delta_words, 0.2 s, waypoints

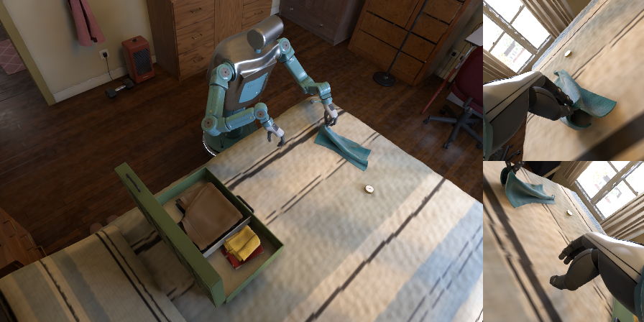R 278 1252 1116, 0 100 0, 91 -1 -42, 40, tips 15 20 124, 21 74 125, 4 74 125. L 627 1293 1317, 6 100 -7, -65 9 76, 0, tips 15 -38 125, 24 -50 126, 5 -52 125. Base. Camera 1409, 6 79 61, 100 -7 0

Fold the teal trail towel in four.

R right 30 down 10 ccw 4 open 1t500500500i500500500m500500500 L left 20 cw 1 tipleft 1t502478492i495515494m500504498 B500500500
